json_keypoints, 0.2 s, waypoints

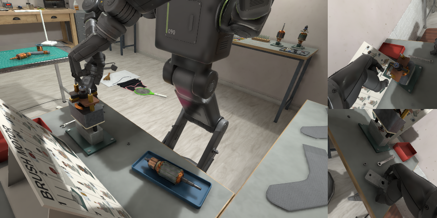R 336 -269 820, 0 0 -100, 87 49 0, 18, tips 17 23 107, 17 68 108, 7 45 62, -10 43 56, -22 42 51. L 449 -18 1062, 0 0 -100, -86 52 0, 15, tips 15 -26 124, 15 -68 125, 6 -44 74, -10 -40 66, -22 -39 59. Base. Camera 694 490 1303, -64 -56 -52, -69 72 6
{"right": {"points": [335.7, -269.1, 939.8, 319.1, -278.2, 819.7, 352.4, -259.5, 819.8], "thumb": [17.1, 23.5, 107.1], "index": [17.3, 67.9, 107.9], "middle": [6.7, 45.4, 62.2], "ring": [-10.1, 43.3, 55.9], "little": [-22.0, 42.2, 51.1]}, "left": {"points": [449.0, -18.0, 1181.9, 433.8, -8.6, 1062.0, 463.5, -26.5, 1061.9], "thumb": [15.2, -25.9, 123.9], "index": [14.9, -67.6, 125.3], "middle": [6.5, -43.6, 74.1], "ring": [-10.0, -40.2, 65.9], "little": [-21.6, -39.0, 59.5]}, "base": [0.0, 0.0, 0.000]}

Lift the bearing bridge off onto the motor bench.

{"right": {"points": [335.6, -268.0, 937.1, 326.1, -273.6, 817.0, 345.9, -262.4, 817.1], "thumb": [17.2, 28.4, 105.1], "index": [18.4, 61.0, 105.4], "middle": [6.7, 45.4, 62.1], "ring": [-10.4, 42.7, 56.0], "little": [-21.6, 42.3, 51.2]}, "left": {"points": [448.5, -27.2, 1177.5, 433.4, -18.2, 1057.5, 463.0, -36.1, 1057.4], "thumb": [15.3, -25.6, 124.5], "index": [14.7, -67.4, 125.2], "middle": [6.4, -43.4, 74.4], "ring": [-9.8, -40.3, 66.0], "little": [-21.4, -39.4, 59.3]}, "base": [0.1, 0.1, 0.000]}
